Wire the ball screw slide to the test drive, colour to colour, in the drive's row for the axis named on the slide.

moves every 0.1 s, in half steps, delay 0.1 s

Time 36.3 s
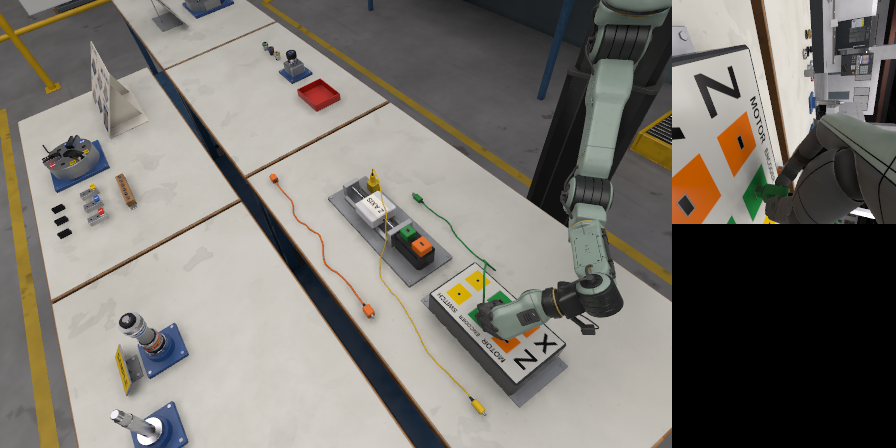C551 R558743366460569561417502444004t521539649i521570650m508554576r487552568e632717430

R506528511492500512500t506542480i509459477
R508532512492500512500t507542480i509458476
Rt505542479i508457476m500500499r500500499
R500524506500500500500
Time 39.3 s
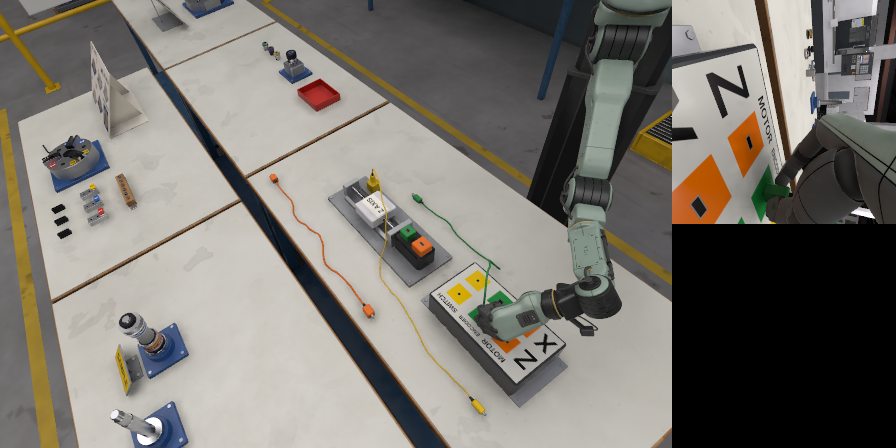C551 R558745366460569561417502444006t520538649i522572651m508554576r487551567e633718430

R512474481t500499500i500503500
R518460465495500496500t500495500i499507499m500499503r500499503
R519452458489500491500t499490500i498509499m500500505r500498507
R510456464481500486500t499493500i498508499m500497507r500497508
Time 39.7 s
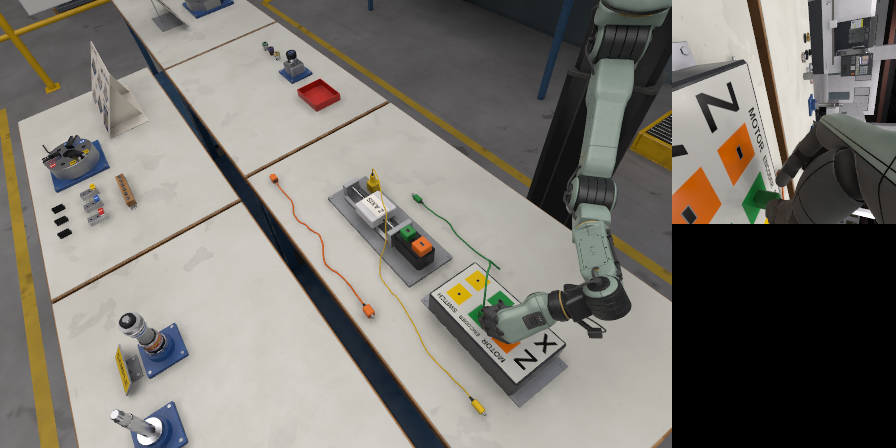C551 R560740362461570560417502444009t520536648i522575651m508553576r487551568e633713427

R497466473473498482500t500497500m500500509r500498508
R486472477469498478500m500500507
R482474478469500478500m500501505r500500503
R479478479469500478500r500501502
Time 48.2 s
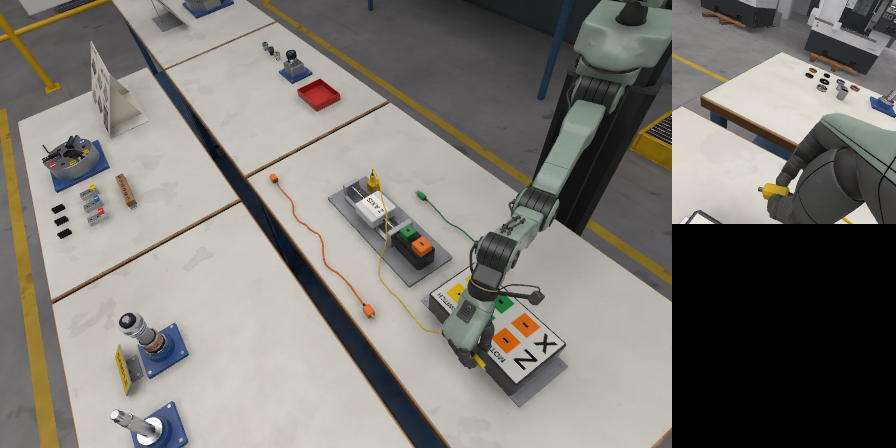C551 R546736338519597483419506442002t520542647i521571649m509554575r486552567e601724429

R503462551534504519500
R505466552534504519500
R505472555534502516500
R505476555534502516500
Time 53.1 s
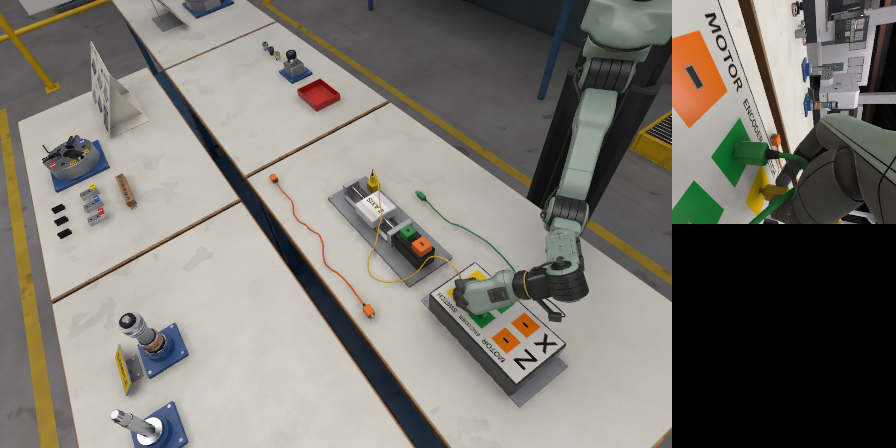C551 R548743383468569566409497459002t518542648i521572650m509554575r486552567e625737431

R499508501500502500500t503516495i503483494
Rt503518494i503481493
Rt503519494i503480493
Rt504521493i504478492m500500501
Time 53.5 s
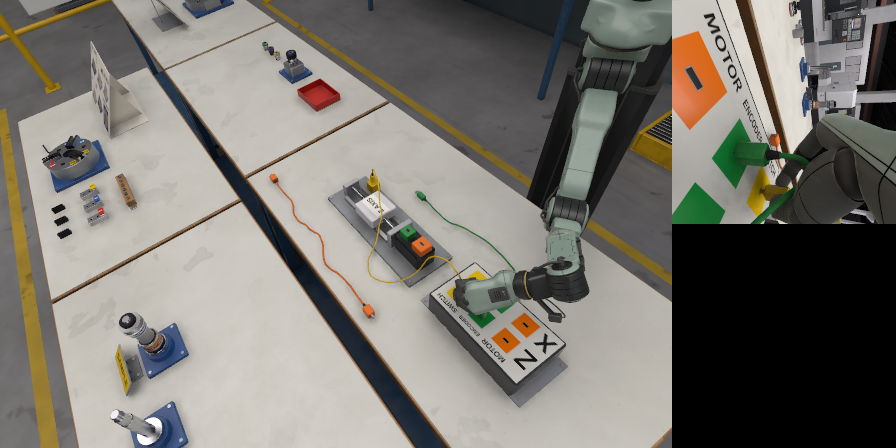C551 R548743383468569565409496459001t518542648i521572650m509554575r486552567e625737431

R502516504499500504500t506534485i507466484r500499501
R505528507496500510500t507541480i509459478
R506528505498500509500t508541479i509458477
R503522505
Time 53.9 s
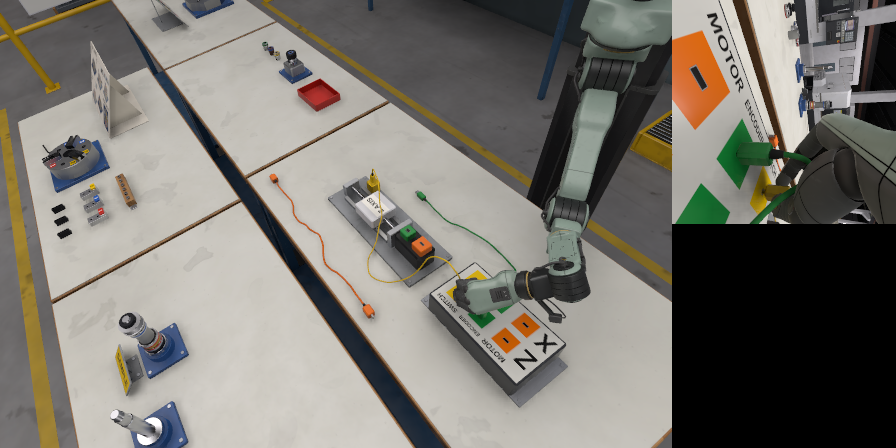C551 R548744383465569564409491459000t516545647i521572650m509554576r486551568e627740433

hold
hold
hold
hold
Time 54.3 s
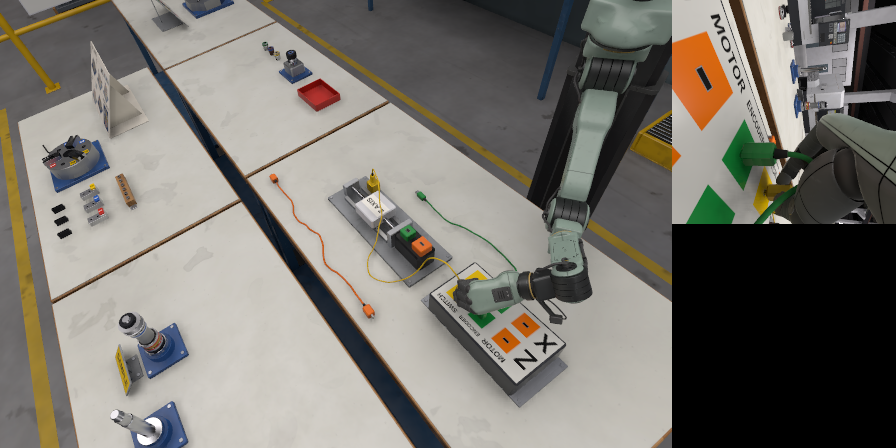C551 R548745383463568563410489459000t515547647i521573650m509554576r486551568e628741434

R505532510499502504500
R508542512496502510500
R505538512
R501530511501500499500
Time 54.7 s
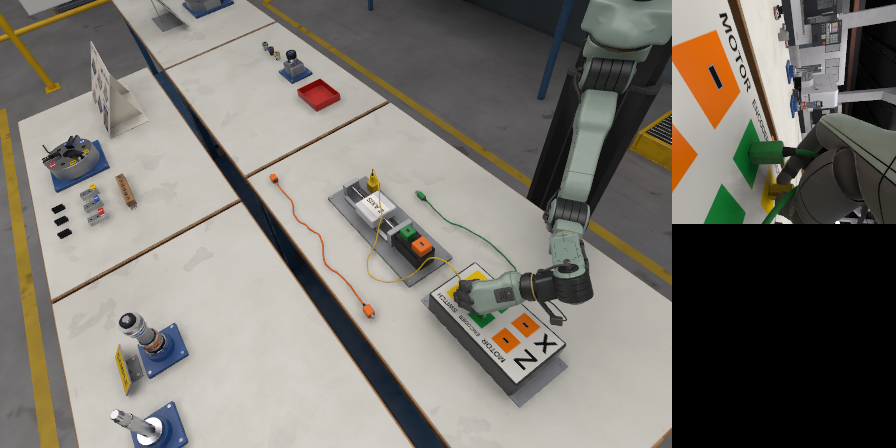C551 R549747383459568561410483459000t513548646i521575651m509554576r486551568e630744435

Rt511535482r500501499
R498528509504502496500
hold
hold
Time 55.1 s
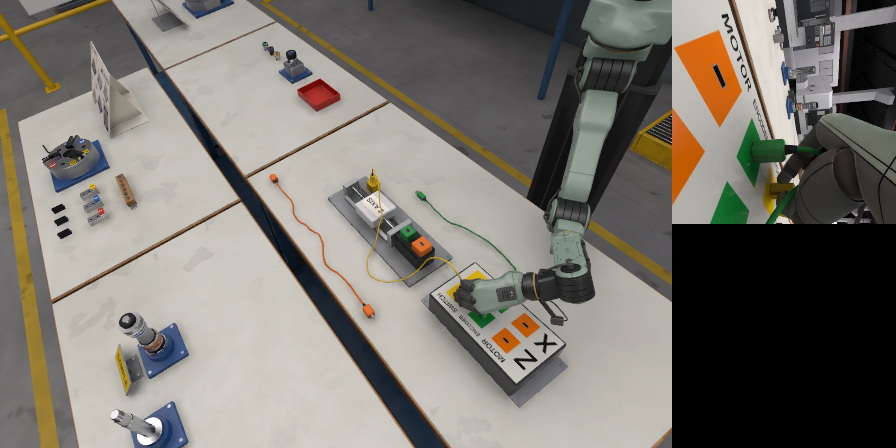C551 R549747383458568560411481459000t513549645i521576651m509554576r486552567e630745436

R492518503509502484500t511532484i509455478m500500499
R487508499514502472500t510526489i507461483
R487498497513500474500t509523491i506465486
R489492498507500483500t508522492i505469488
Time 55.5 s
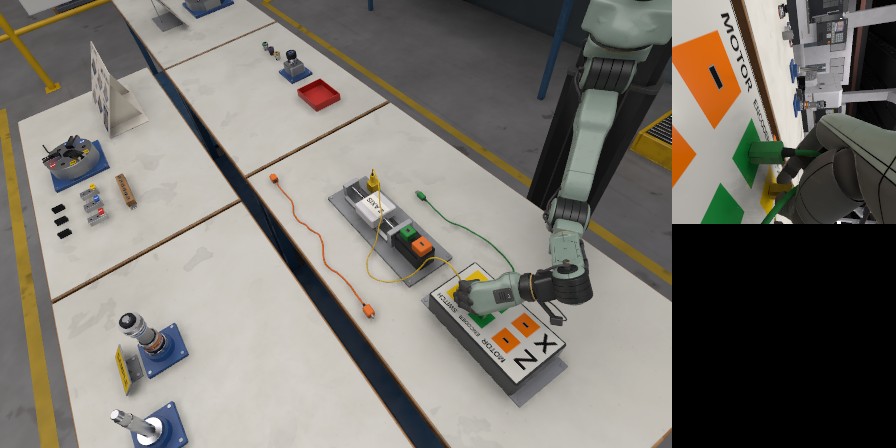C551 R549746383464568564409490459000t514547646i521574651m509554575r486552567e628741433

R493494499504500490500t507523491i504472489
Rt505523492i502474490
Rt503522492i498476490
R500502497
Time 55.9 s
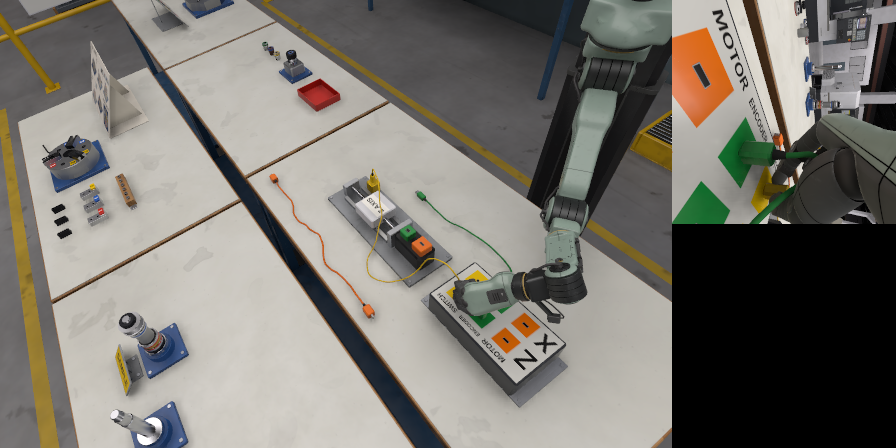C551 R548745383469568566409499459000t519544648i528572651m509554575r486552567e625737431

Rt503521493i500477491
Rt505521493i504478492
R497494500
R498496499
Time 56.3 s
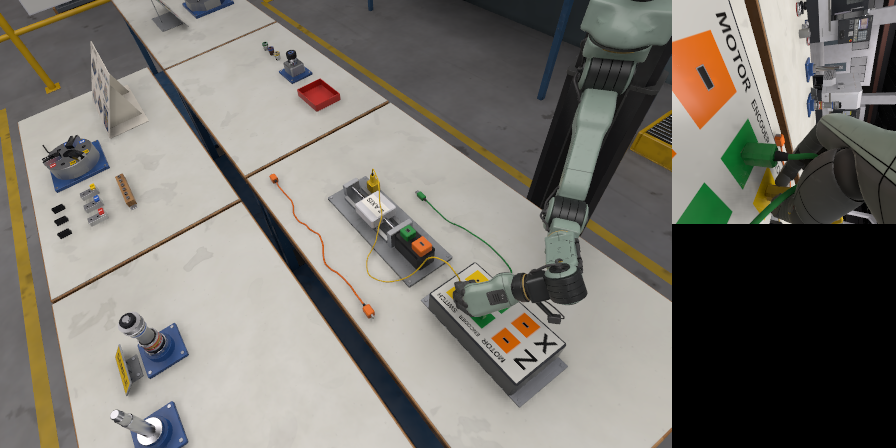C551 R548745383469569566409500459001t517543648i522572651m509554575r486552567e625737431

R498496499500502500500t504521493
hold
hold
R500498500t505519493i503480492m500500501r500499501
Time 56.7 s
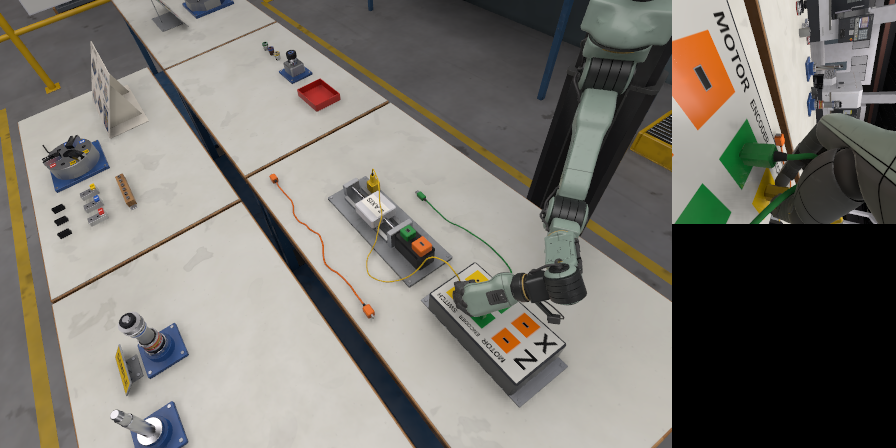C551 R548745383470569566409500459001t517543648i522571651m509554575r486552567e625737431

Rt504508497i501490496m500500502r501498504
Rt503492500i499507499m499498508r501499506
R500496497t502483501i497516500m499498512r501497509
R505486488t502482501i497518500r500497508
R510474477t501484500i498511500m500500506r500499506
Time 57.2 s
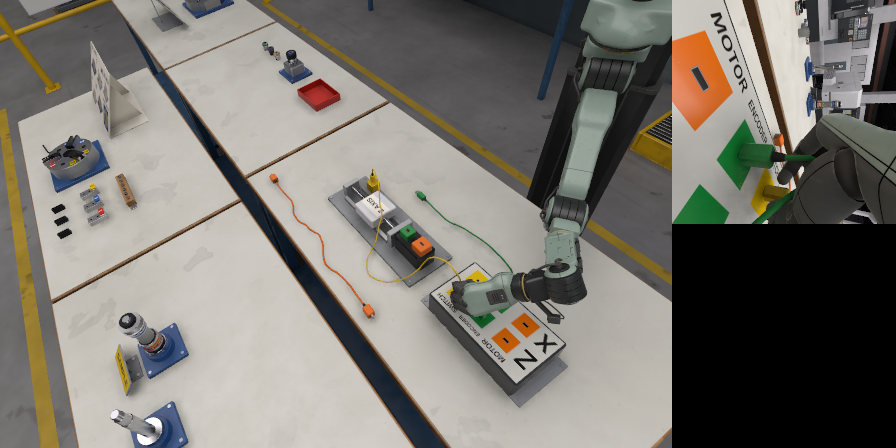C551 R548744382470569566409500459016t519532649i520582650m508552585r487549575e625736431

R513456464494500498500t501490499r500500503
R510444458487500494500t500498500i500499500m500500502
R490444472477502490500t499503500i500499500
R468454493468502488500
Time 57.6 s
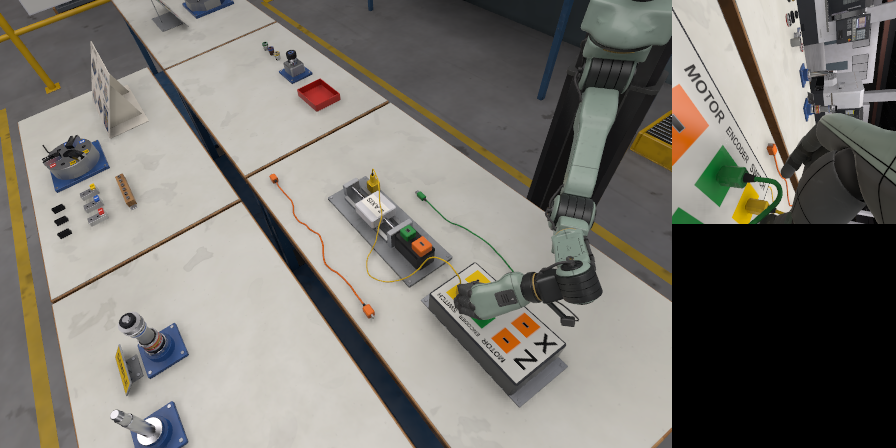C551 R550734374472574561409499459030t520520649i519588650m508552589r487548579e624728425

R454464510464502487500t500503500m500501500
R444470518464502487500
R438476522465502485500t500501500
R434484527465502485500
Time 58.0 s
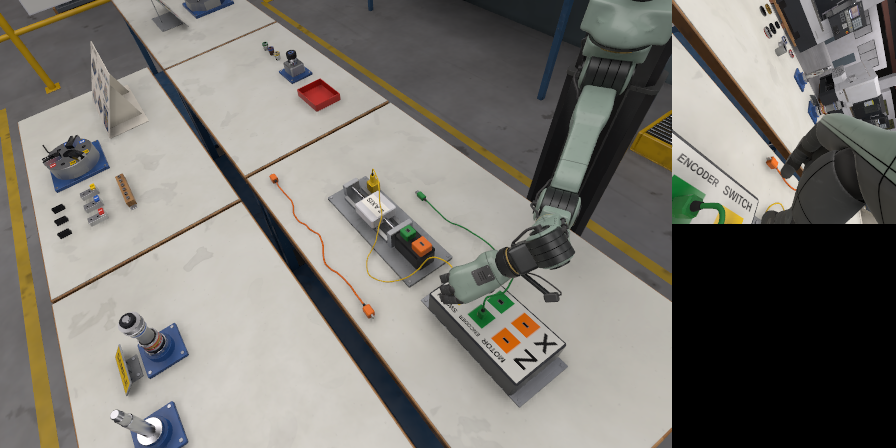C551 R539727375482590540408498461027t520524649i519588650m508552589r487548579e614723428

R430490531464502487500
R427496534464502487500
R427502537464502487500
R427508537464502487500
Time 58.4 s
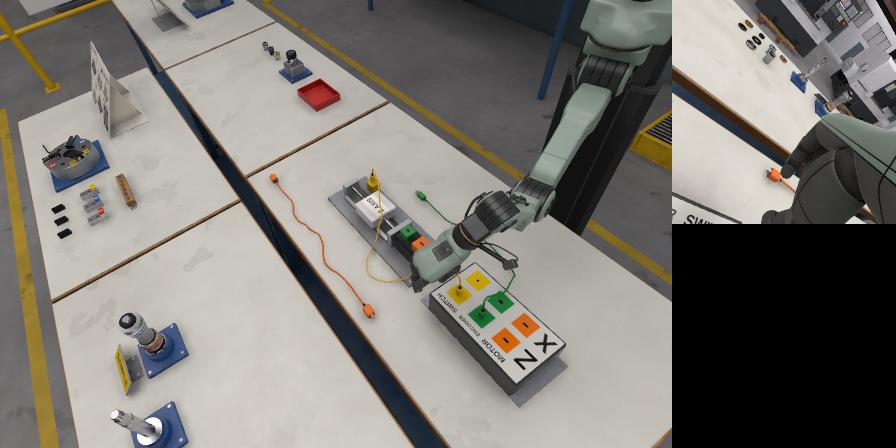C551 R524726381493599514407498463027t520524649i519588650m508552589r487548579e601723437

R424516537464502487500
R423522539464502487500
R425530540464502487500
R427536540464502487500
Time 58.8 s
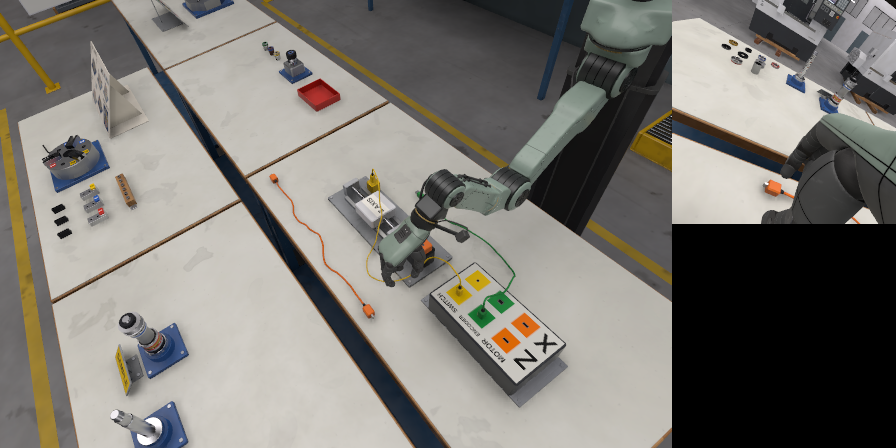C551 R508729388503599487406498465027t519524649i519588650m508552589r487548579e589725450

R429542538464502487500
R430548537464502487500
R434556535464502487500
R441562533464504487500
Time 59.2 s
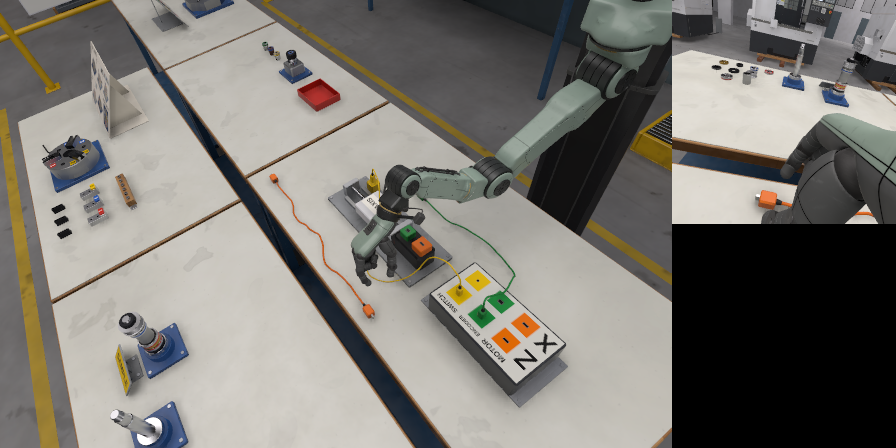C551 R492738395514591461406499466027t519524649i519588650m508553589r487548579e581727465

R451568529465504488500
R462568522468502491500
R475560513478502494500
R489546506490502496500
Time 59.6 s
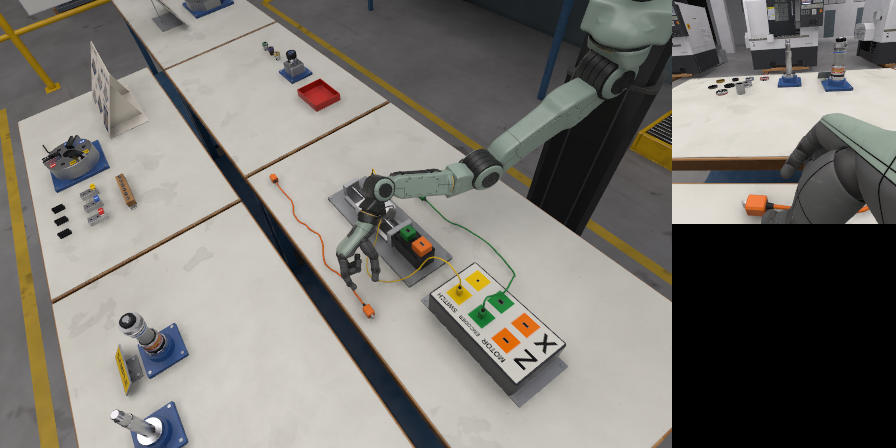C551 R482752400521577440405500468027t519524649i519588650m508553589r487548579e577729476

R497526500
hold
hold
hold
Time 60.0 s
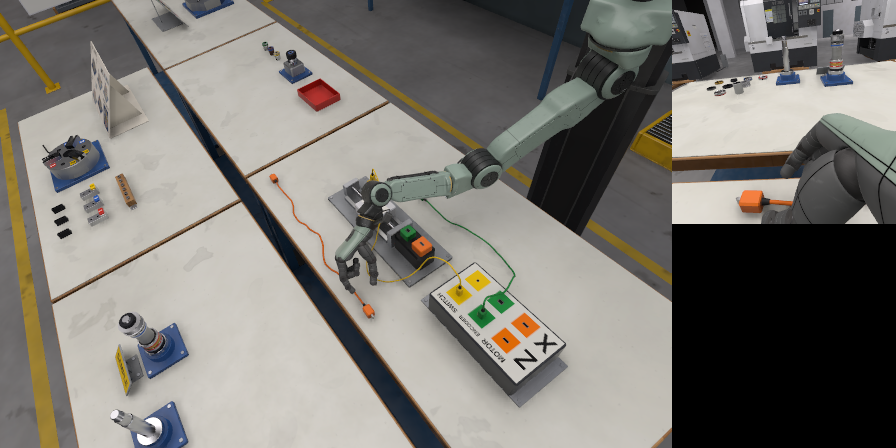C551 R482756400521575437405500468027t519524649i519588650m508553589r487548579e577730478

R502504491
R504508480
R505518464500498500500
R506530454500496500500
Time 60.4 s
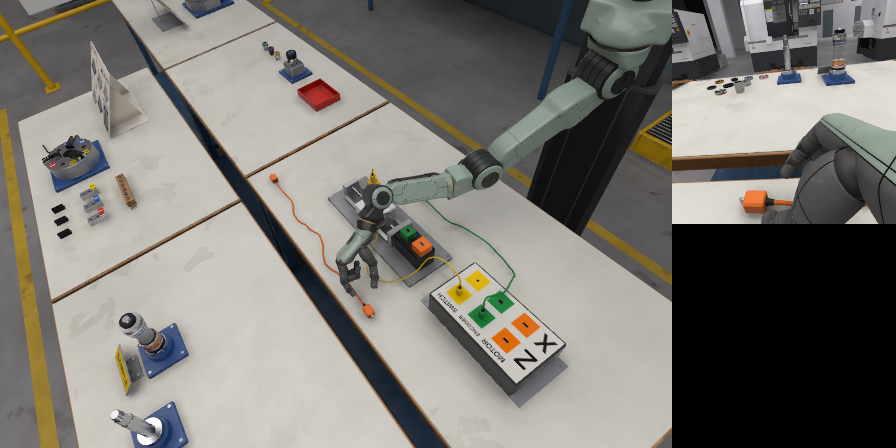C551 R482757397521575438405500468027t519524649i519588650m508553589r487548579e577729477

R506538460
R505542470
R503534481
R501522490
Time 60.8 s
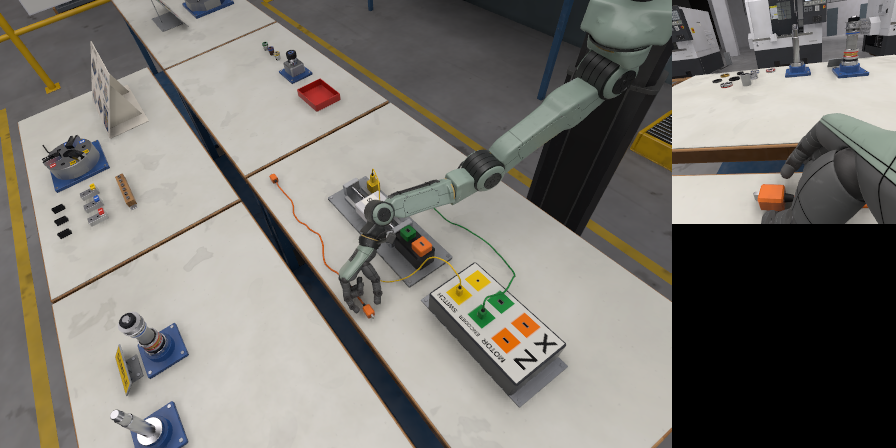C551 R483766389523575438406501466027t519524649i519588650m508553589r487548579e577726472

R501512496
R503508497
R500504497
hold
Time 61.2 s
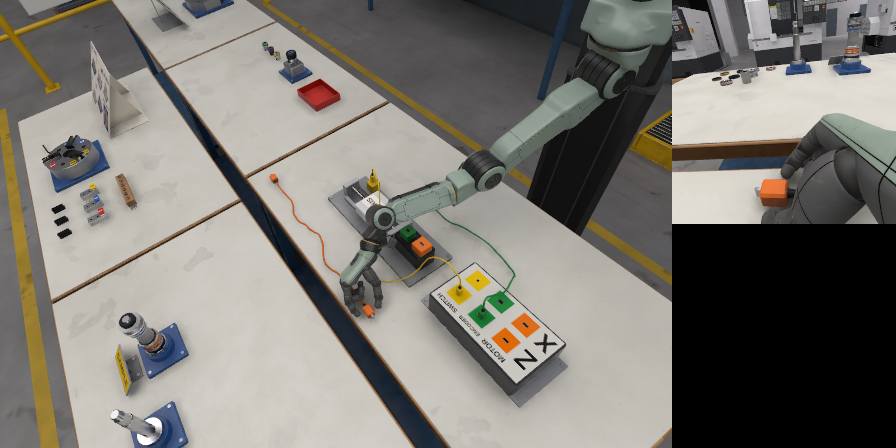C551 R484768388522575438406500467027t520524649i519588650m508553589r487548579e577726471

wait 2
Rt499503500i500497500
Rt499505500i500495500
hold
Rt499504500i500495500
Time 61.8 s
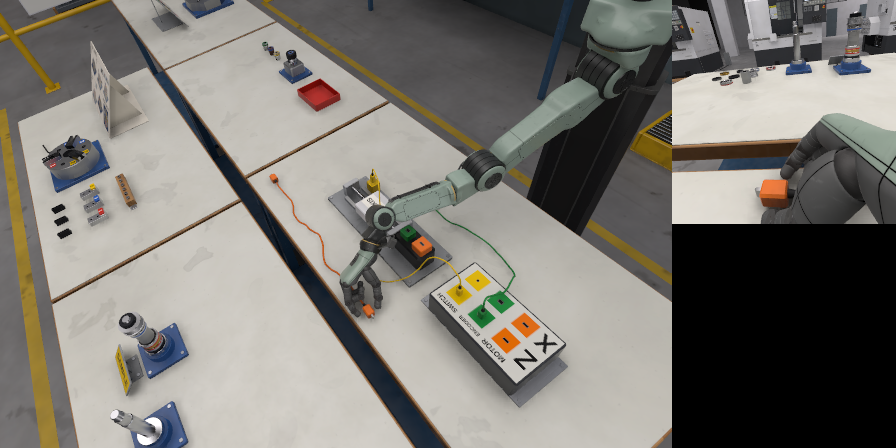C551 R483768388522575438406500467024t520526649i520586650m508553589r487548579e577725471

Rt499504500i500495500
Rt499504500i501495500
Rt499505500i501495500
Rt499505500i501495500
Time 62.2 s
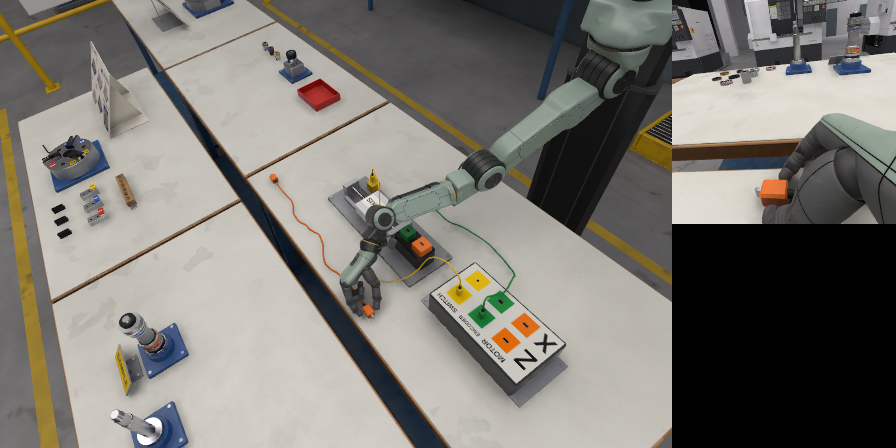C551 R484768388522575438406500467017t521530649i520580650m508553589r487548579e577725471

Rt498505500i500495500
Rt498505500i500495500
Rt498506500i500495500
Rt499508498i501493498m500500499r500500499
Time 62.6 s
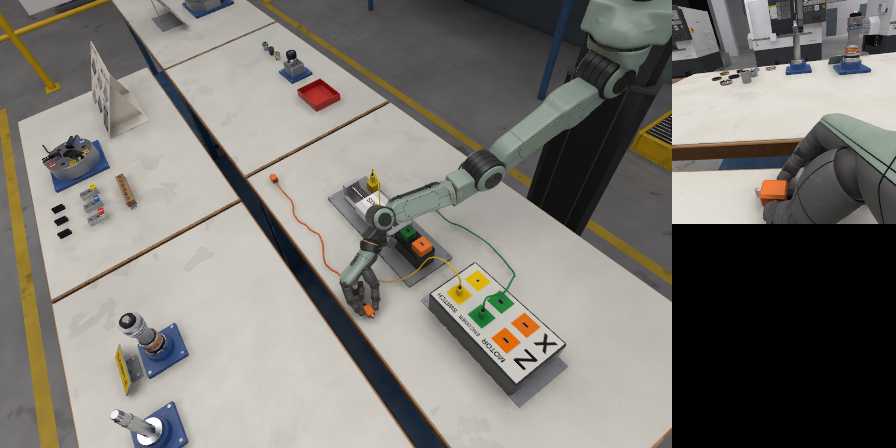C551 R484768388522575438406500467011t521534649i521575650m508553589r487548579e577725471

Rt500515495i502486495m500500496r500500497
Rt501522492i504480492r500500496
Ri503481493m500500496
Rt500522493i503481493m500500496r500500497
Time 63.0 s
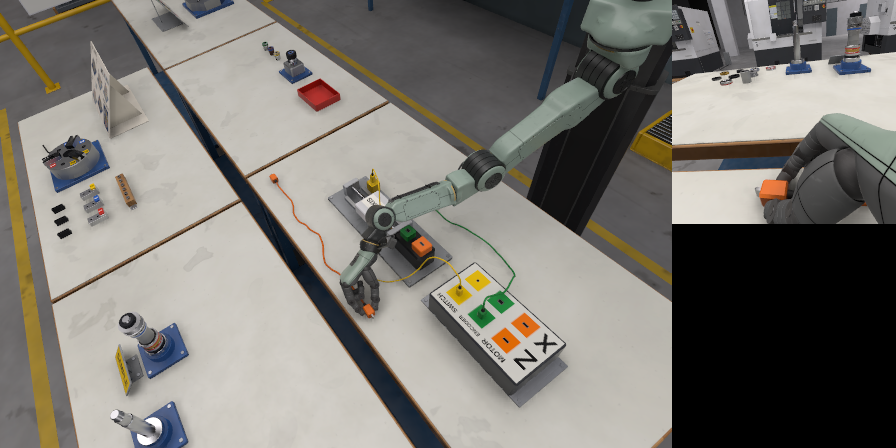C551 R484769388522575438406500467008t521536649i521573650m508553586r487548577e577725471

Rt500518495i503483495m500500496r500500497
Rt499512497i502489497m500500496r500500497
Rt499510498i501491498m500500496r500500497
Rm500500496r500501497
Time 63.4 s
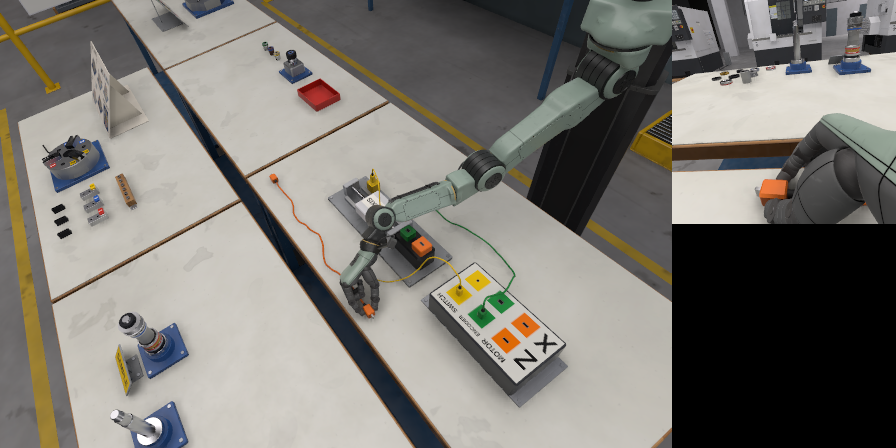C551 R484769388522575438406500467008t521536649i522574650m508553581r487548573e577725471

R501494499t499512497i501488497m500500497r500501497
R501480499t499514496i502486496m500501497r500501497
R504454498503498503500t500510497i501490497r499501498
R512428495508498507500r499501498
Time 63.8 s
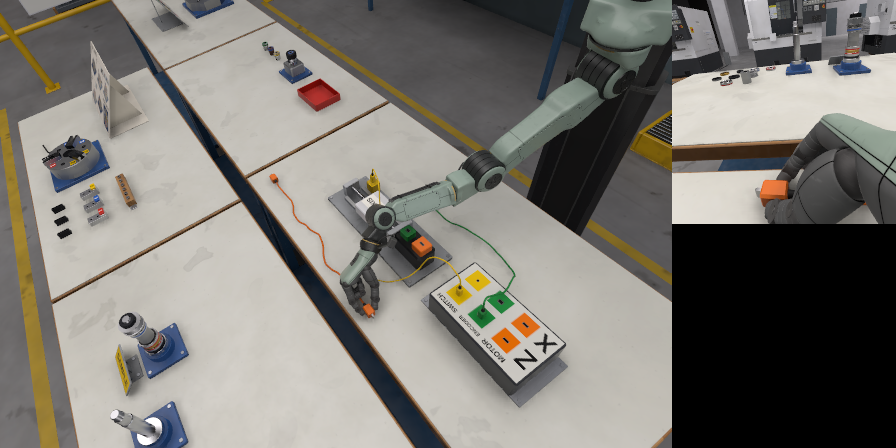C551 R484767388522575438406500467009t520536649i521574650m508553577r487549569e577726471

R521412489513500509500t501512497i502489496r500502499
R533408484521500513500t501514496i502487496r500502499
R544408477525498514500t502517495i503485495
R555410471528498514500t502519494i503483494
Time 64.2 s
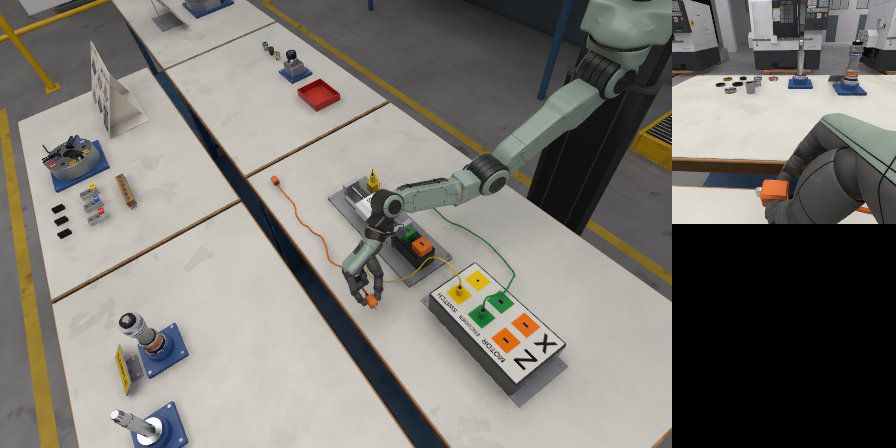C551 R488749386516582446406497466009t520536649i521574650m508554576r486551567e580728468

R560408468529498515500t502521494i503481493
R567410466529498518500i503479493
R573414463531498519500i503480493
R577420461532498518500
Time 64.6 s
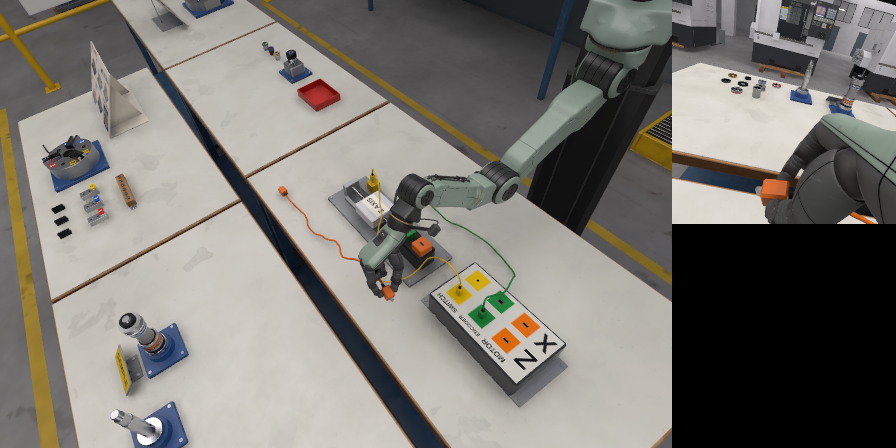C551 R500730381506593464407492465008t520536649i521574650m508554576r486552567e585725457

R581426459534498516500
R585434458535498518500
R589442456534498519500
R591452455534498519500
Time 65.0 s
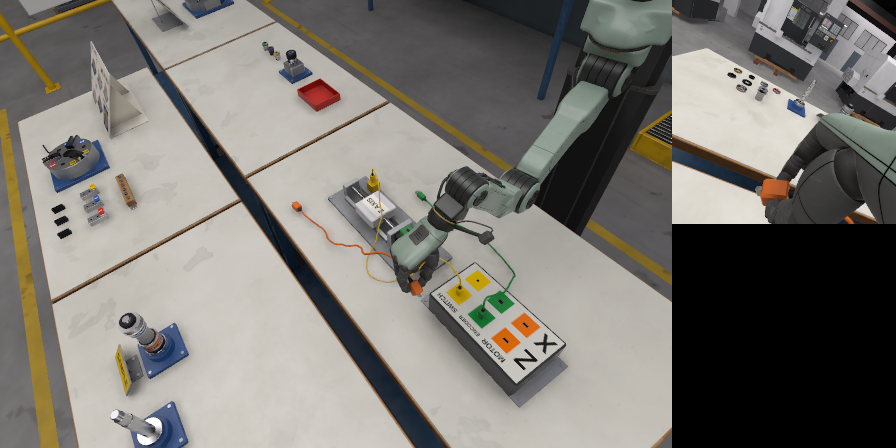C551 R517714373492599488408488462008t520536649i521574650m508554576r486552567e593719441

R591464455535498520500
R589478456535498520500
R589490456534498519500
R587502456534498519500
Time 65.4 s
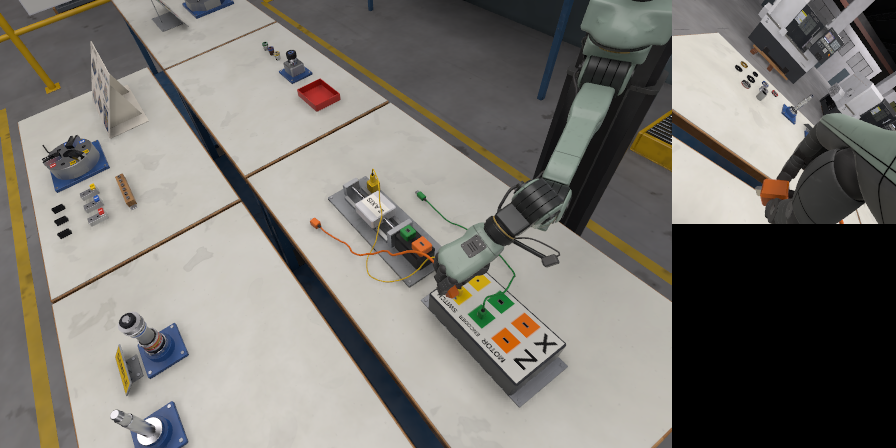C551 R536706365477596512411484457008t520536649i521574650m508554576r486552567e608714427

R584516459535498520500
R580534461535498520500
R576550463534498519500t503521494
R567568466534500519500
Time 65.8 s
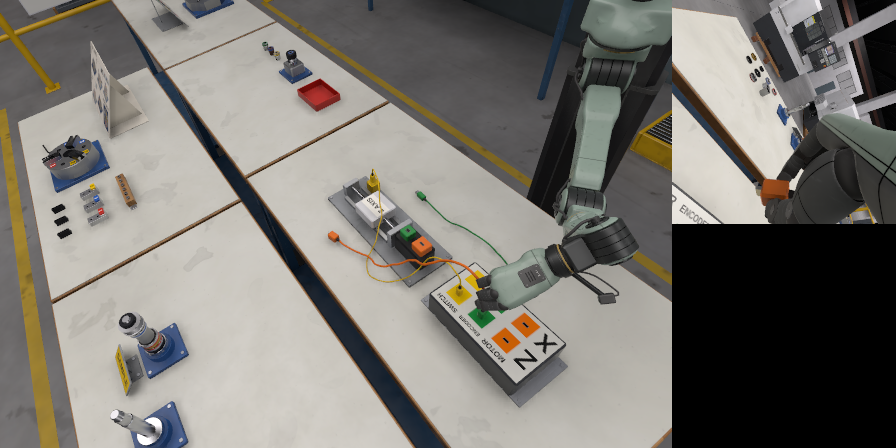C551 R554709357462585536414482452008t520536649i521574650m508554576r486552567e625715418

R558584471531500519500
R543594479526498515500
R529596485521498513500
R515572492510498506500
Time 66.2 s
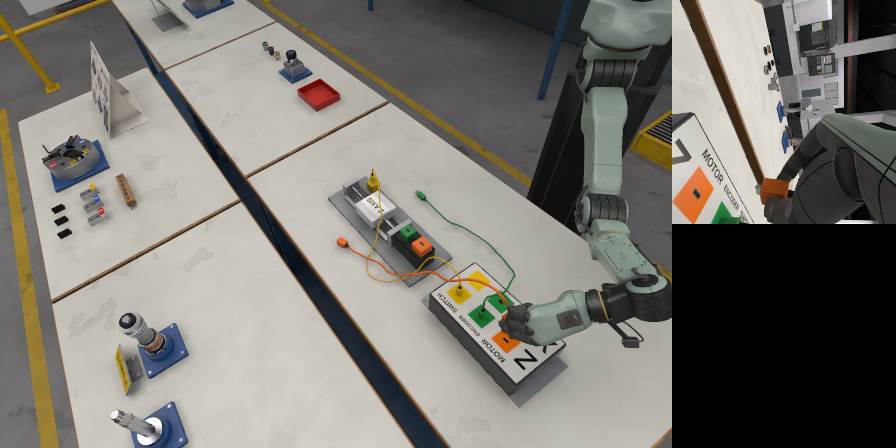C551 R567726351451569554417483447008t522537649i521574650m508554576r486552567e638721417

R504546498
R500520500
Rt500515496i502485496
Rt500509498i502491498m500500499
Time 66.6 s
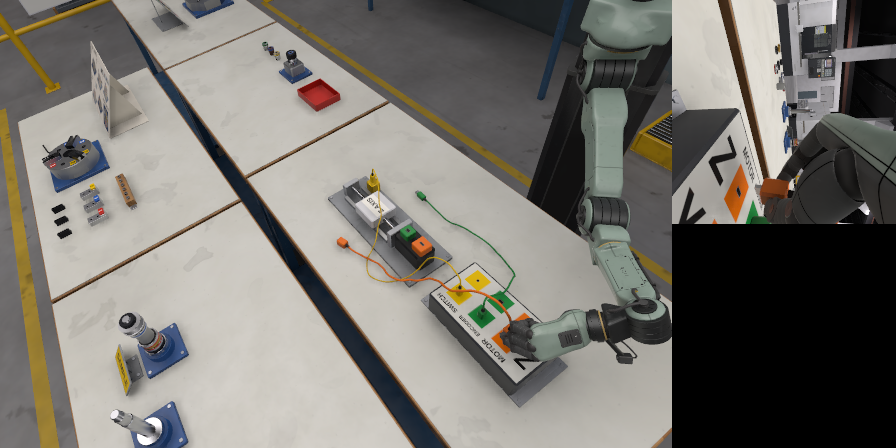C551 R569737350449564557418483446008t522537649i521574650m508554576r486552567e640724418

hold
R500500500502500501500
R501508501510498501500i501490497
R503518500516496500500
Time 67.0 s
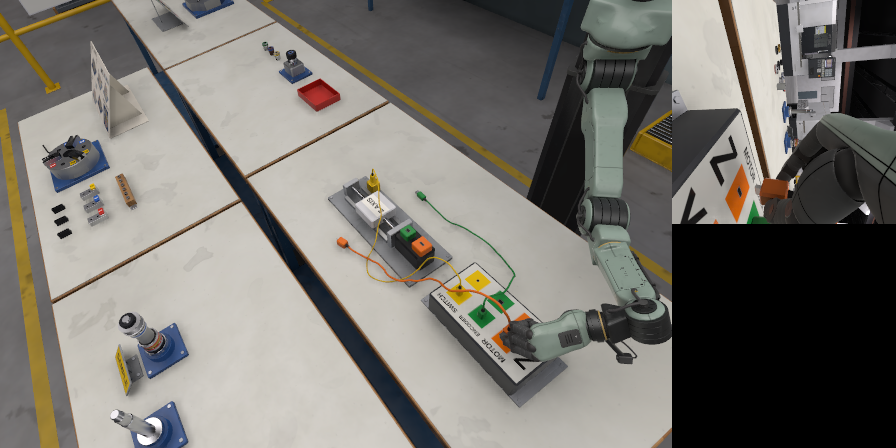C551 R569737350449564557418483446009t522536649i522574651m508554575r486552567e640724418

R501520499513498501500
R501516499508498499500
R500510500
R500510500
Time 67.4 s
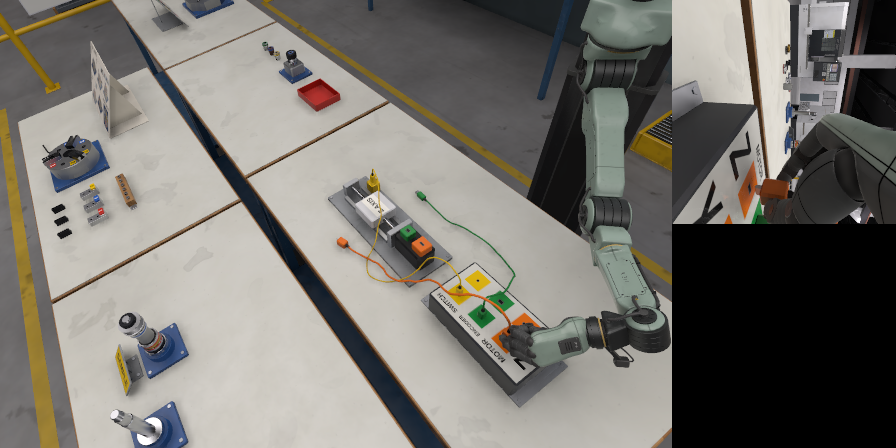C551 R569741350448558562419488443009t522536649i521574650m508554575r486552567e641723417

R500510500
R500510500
R502510501499500504500
R502512504498500506500t500511497i501489497m500500501
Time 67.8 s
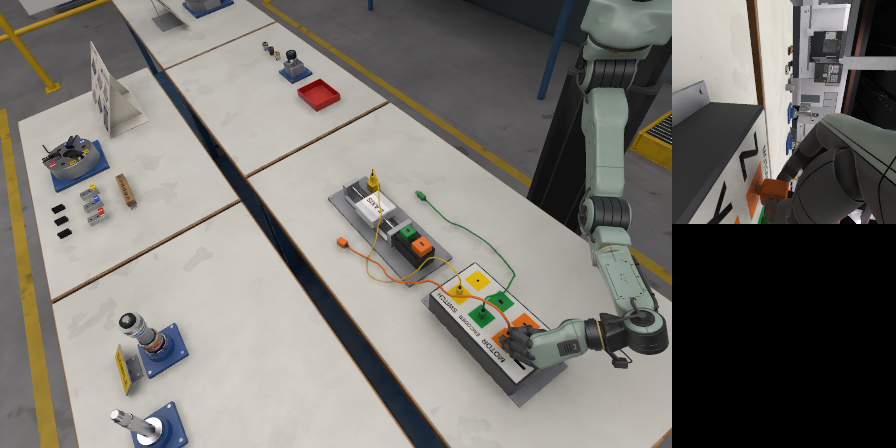C551 R569743350447558562419488442009t521536649i521574650m508554575r486552567e641724418

Rt501513496i502487496
Rt502515496i502485495
Rt503516495i503482494
Rt503518494i503480493
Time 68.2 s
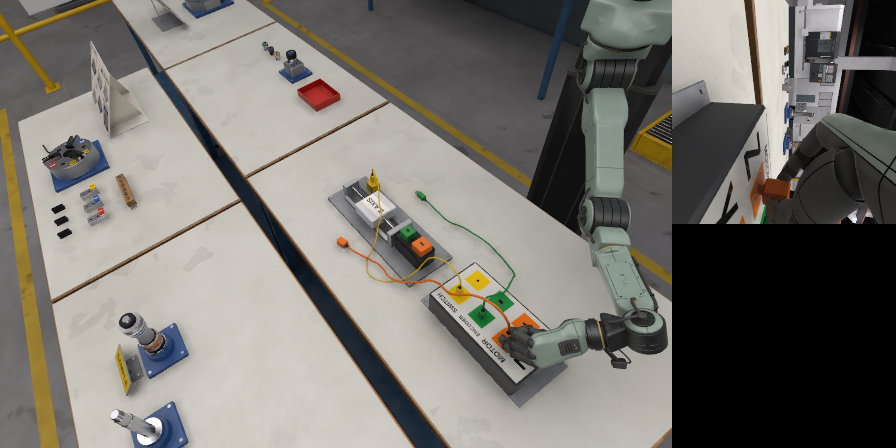C551 R569744351446558561420485442008t520537649i521574650m508554576r486552567e641726418

Rt504520494i504479493
R500510500499502502500t505531488i506468486m500500501r500499501
R502516501497502503500t506541482i508459479
R503520503497502503500t507542481i508458478
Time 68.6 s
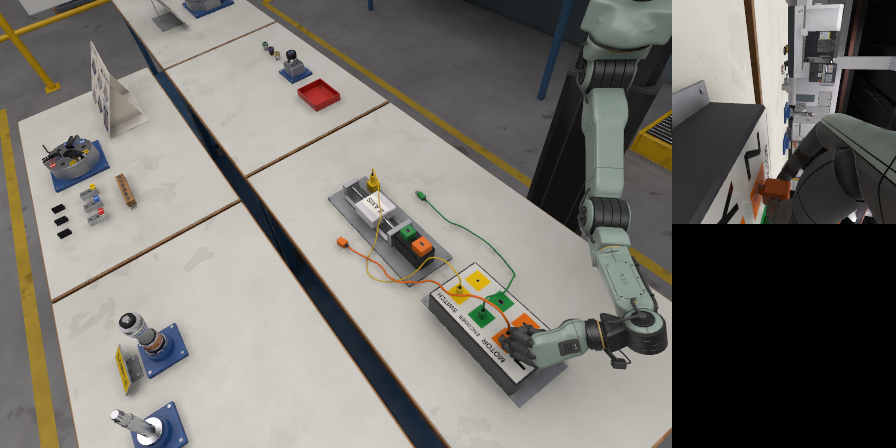C551 R569744351446558561419484443007t520537648i521574650m508554576r486552567e641725418

R500518503i509457477
Rm500500499r500501499
hold
hold
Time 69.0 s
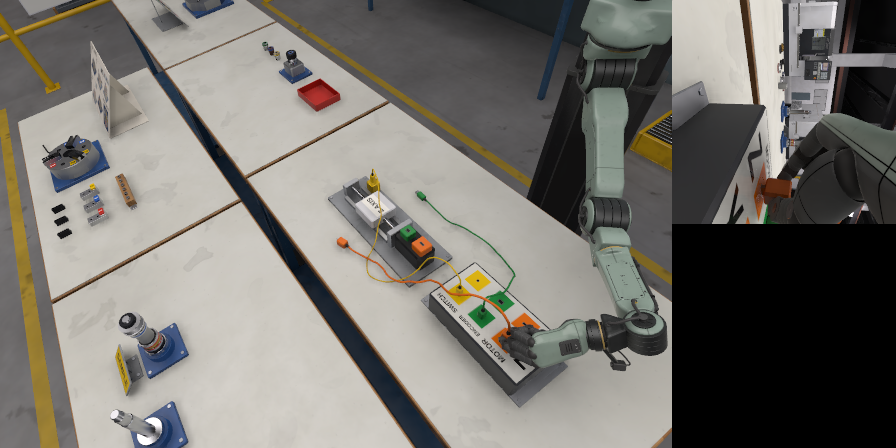C551 R569745351445558560419481444006t519539648i521575650m508554576r486552568e642726419

R502530504499500504500
R505544507494502510500
R503544505t507540481i509456478
hold
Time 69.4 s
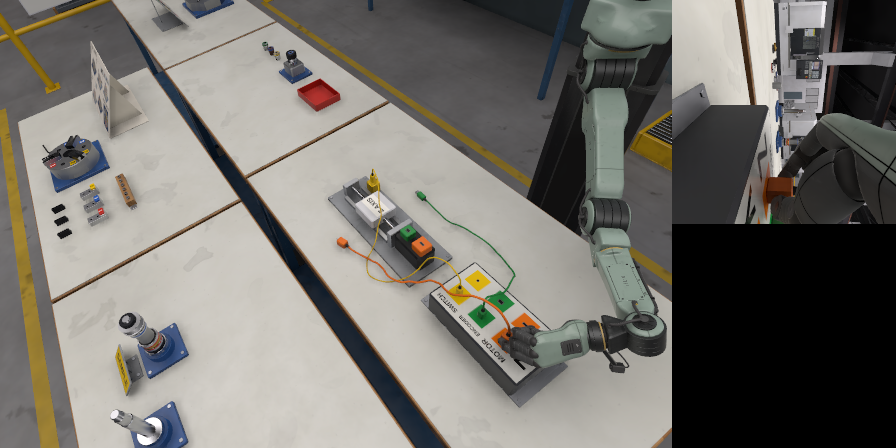C551 R570747351442557558420475445004t516543646i520579651m508554576r486552567e643729420

R498530506503500497500
hold
hold
hold
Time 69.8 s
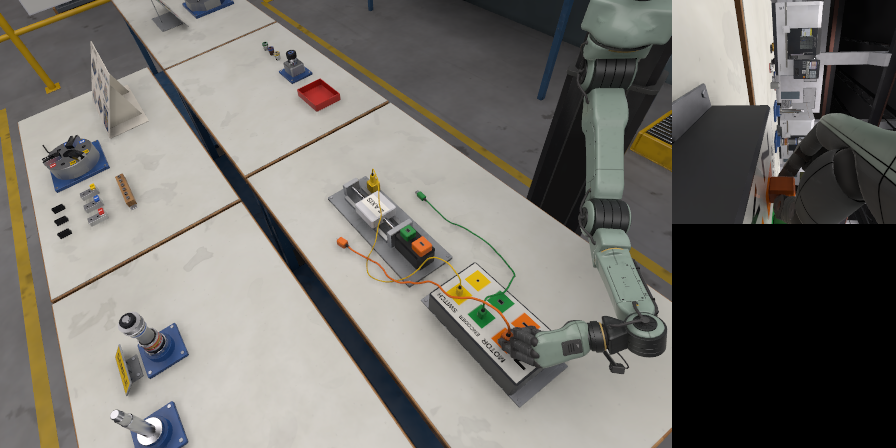C551 R570747351442557558420474445003t514544646i520579651m508554576r486552567e643730420

R492518501509500487500t510533485i509454479
R490506496516498479500t509527489i508460483
R488498495514498481500t508524491i507464486
R490492496509500487500t505523491i505469488
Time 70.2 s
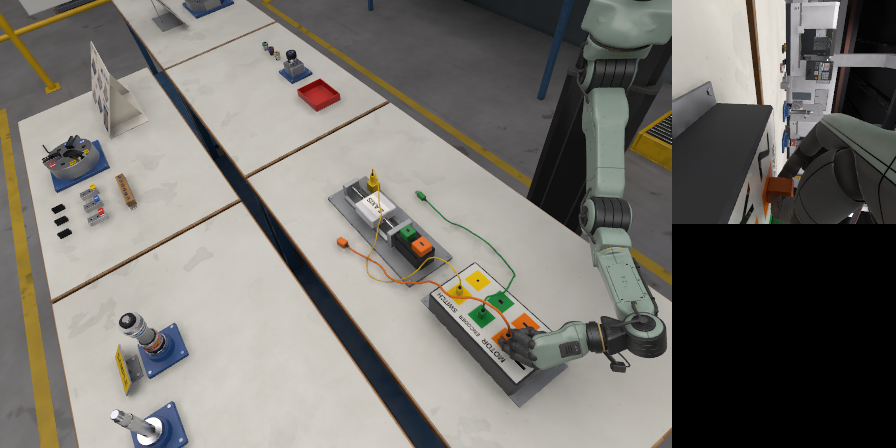C551 R570746351446557561419484443005t517541647i520577651m508554575r486552567e642726419

R494492498505500491500t504523492i505473490
R496494499t502523492i504476491
Rt501522492i504477492
Rt500522493i503479493
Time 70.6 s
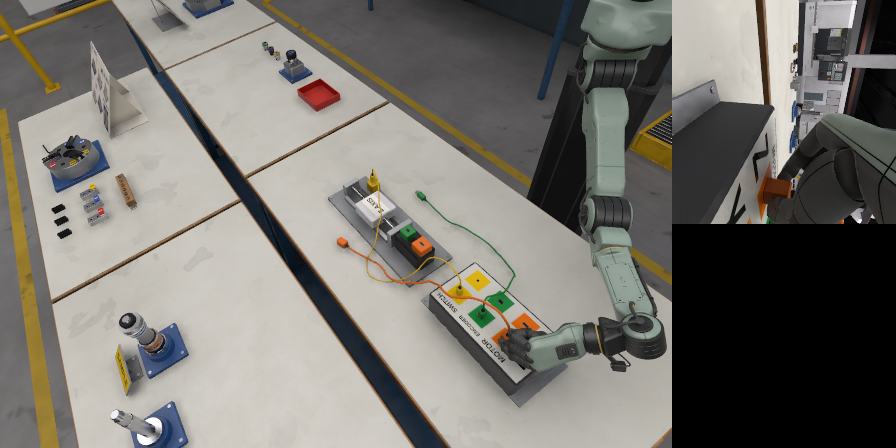C551 R569746350449558564418491443007t519538648i521575650m508554575r486552567e640722417

Rt500516495i503484495
Rt500506499i501495499
R497498500t501500500i500501500
Rt500500499
R499498499t500500499i500501500
R504492493i500501500
R512484484t499499500i499503500
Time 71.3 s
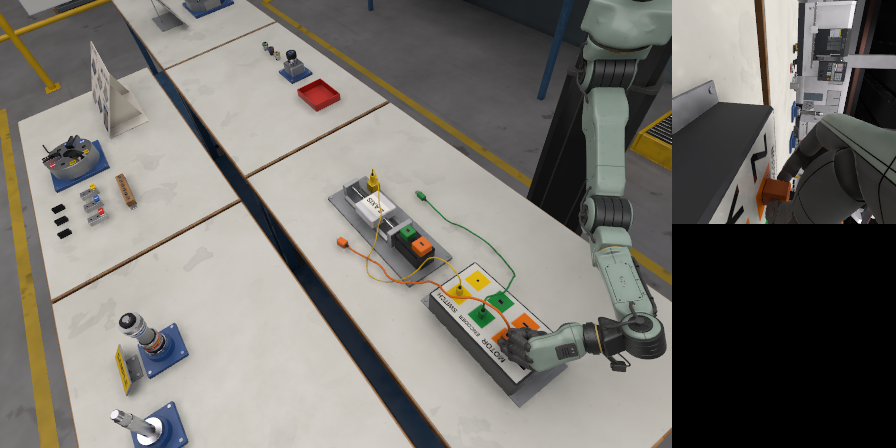C551 R569745350449558563418490443011t519535648i521576650m508554575r486552567e640722417

R521474473t500495500i499506499m500499503r500498504
R526468467t500492500i499507499m500499505r500497507
R524474473t500494501i499505500m500497507r500497508
R517484480m500499509r500499507
